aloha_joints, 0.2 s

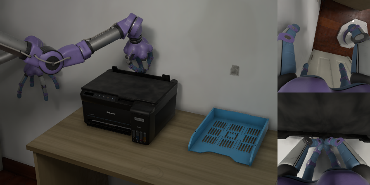R joints 51 5 57 52 -107 -46, 827 -253 206, 34 22 -91, 13 95 28, 1, tips 0 -13 177, 13 2 178, 0 7 175, -9 -2 177. L joints 0 0 103 47 -130 137, 470 258 -11, 0 0 -100, 0 -100 0, 195, tips 0 110 179, 110 0 179, 0 -110 179, -110 0 179. Camera -202 -1816 919, 49 77 -41, 84 -54 -1
[0.008, 0.000, 1.800, 0.823, -2.274, 2.394, 1.00, 0.000, 0.110, 0.179, 0.110, 0.000, 0.179, 0.000, -0.110, 0.179, -0.110, 0.000, 0.179, 0.885, 0.090, 1.001, 0.900, -1.871, -0.811, 0.00, 0.000, -0.013, 0.177, 0.013, 0.002, 0.178, 0.000, 0.007, 0.175, -0.009, -0.002, 0.177]

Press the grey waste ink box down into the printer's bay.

[0.008, 0.000, 1.800, 0.823, -2.274, 2.394, 1.00, 0.000, 0.110, 0.179, 0.110, 0.000, 0.179, 0.000, -0.110, 0.179, -0.110, 0.000, 0.179, 0.863, 0.094, 1.027, 0.904, -1.857, -0.818, 0.00, 0.000, 0.008, 0.163, -0.019, 0.000, 0.154, 0.000, -0.020, 0.155, 0.020, 0.000, 0.155]
